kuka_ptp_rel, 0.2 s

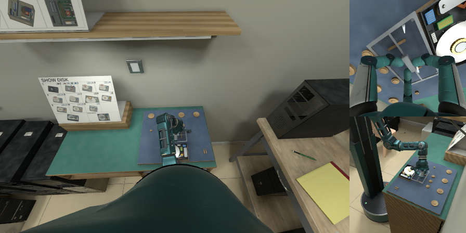R joints -16 16 89 -36 -88 -118, 502 53 910, 0 0 -100, -64 77 0, 20, tips 0 -18 135, 16 9 136, -15 9 135. Torso joints 788. Base. Head 7 54. Camera 103 9 1673, 58 7 -81, 12 -99 0

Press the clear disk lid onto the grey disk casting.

PTP_REL {A1 -0.71, A2 -5.43, A3 9.05, A4 -0.22, A5 -3.31, A6 -1.60}
GRIP(16.7)
